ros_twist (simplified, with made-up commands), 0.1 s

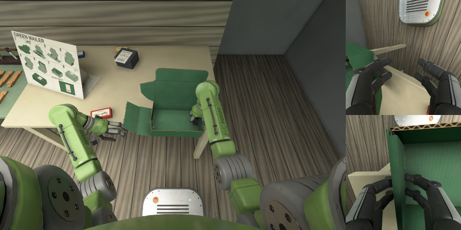R 496 -138 823, 1 0 -100, 0 100 0, 4, tips 19 -12 143, 18 8 142, -18 8 142, -18 -11 143. L 407 266 849, 6 -54 -84, -5 84 -55, 57, tips 18 39 147, 18 -34 147, -18 -34 147, -18 34 147. Base. Head 0 59. Camera 97 1 1551, 51 0 -86, 0 -100 0

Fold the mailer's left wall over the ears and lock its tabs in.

right_twist: {linear: {x: 0.000, y: 0.000, z: 0.000}, angular: {x: 0.00, y: 0.00, z: 0.00}}
right_gripper: {position: 0.000}
right_thumb: {thumb_x: 0.000, thumb_y: 0.000, thumb_z: 0.000}
right_index: {index_x: 0.000, index_y: 0.000, index_z: 0.000}
right_middle: {middle_x: 0.000, middle_y: 0.000, middle_z: 0.000}
right_ring: {ring_x: 0.000, ring_y: 0.000, ring_z: 0.000}
left_twist: {linear: {x: 0.135, y: -0.131, z: 0.155}, angular: {x: 0.71, y: 0.17, z: -0.31}}
left_gripper: {position: 0.049}
left_thumb: {thumb_x: 0.000, thumb_y: 0.058, thumb_z: 0.006}
left_index: {index_x: 0.000, index_y: -0.045, index_z: 0.005}
left_middle: {middle_x: 0.000, middle_y: -0.074, middle_z: -0.009}
left_ring: {ring_x: 0.000, ring_y: 0.047, ring_z: 0.007}
cmd_vel: {linear: {x: 0.000, y: 0.000}, angular: {z: 0.00}}
head: {pan: 0.00, tilt: 0.00}
